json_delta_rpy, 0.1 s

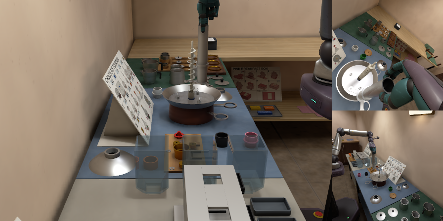R 511 -139 405, 0 0 -100, -14 -99 0, 30, tips 15 23 124, 24 68 125, 6 68 125, -10 43 56, -22 42 51. Base. Camera 658 1208 642, 0 -92 -39, -100 1 -1

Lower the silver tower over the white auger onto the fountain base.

{"arm": {"position": {"x": 0.7, "y": 0.0, "z": 9.0}, "grip": 0.17}}
